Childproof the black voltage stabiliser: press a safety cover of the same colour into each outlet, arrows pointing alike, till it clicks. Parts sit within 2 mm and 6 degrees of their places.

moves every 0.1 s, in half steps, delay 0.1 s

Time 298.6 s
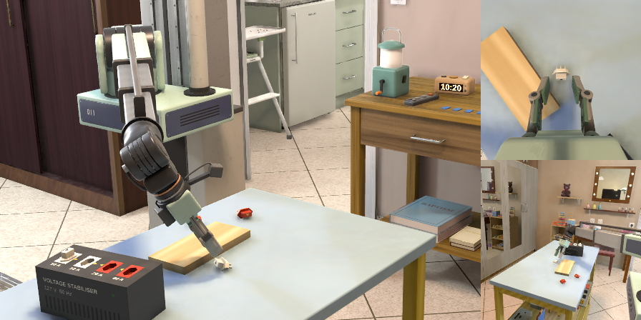C517 R478658613547586518536500407040e447606627

R506538501500502502500
R508534502
R508528502
R505518503
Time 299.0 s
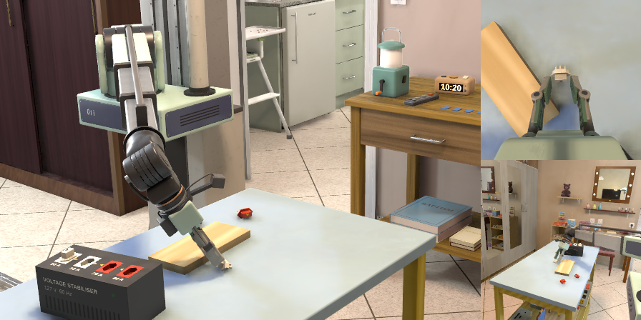C517 R479664613547586518535500406034e448611627

R502512502500500500466
hold
hold
hold
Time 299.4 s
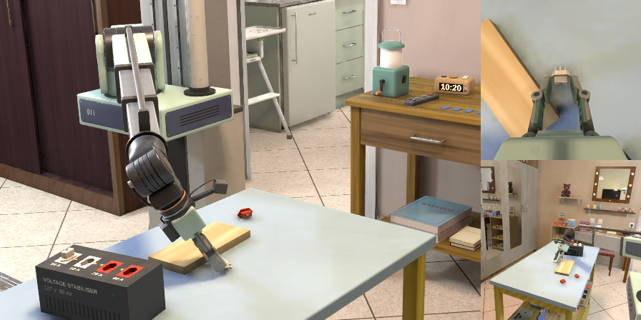C517 R479666613547587518535500406033e448614628

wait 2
R500498500
R498488498
R495474495499502504500
R482452488499508512500
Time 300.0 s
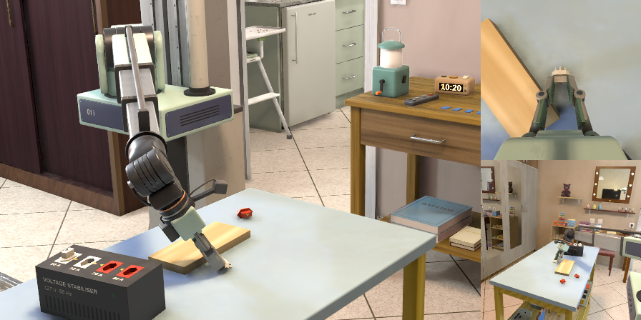C517 R479666613547587518535500406022e448613627

R468434479502514521500
R446420464503522533500
R431416452503530544500
R417418441503536554500
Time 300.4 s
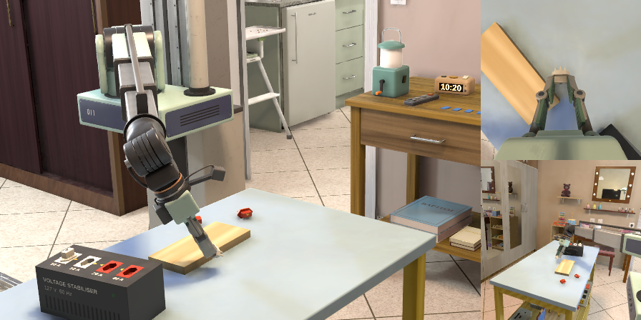C517 R473654609536592515526505404022e448598624

R409422437503538560500
R406430433503540562500
R402438432504540564500
R403446430504542564500
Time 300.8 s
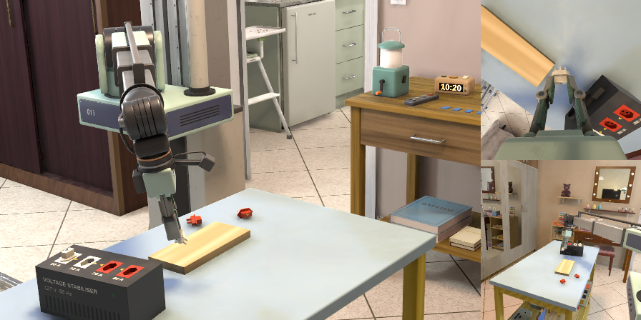C517 R459643600511599512504512401022e449587618

R401454429504542566500
R399464427504542566500
R399474427504542566500
R408494433503538562500
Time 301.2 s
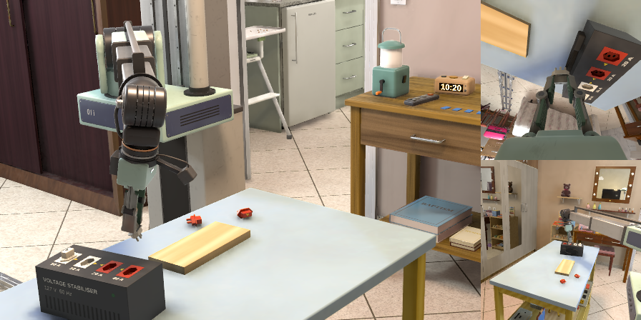C517 R442634588477596517475511404022e451581604

R421512442503532554500
R445528460502522537500
R466534476502514521500
R486526489500506510500
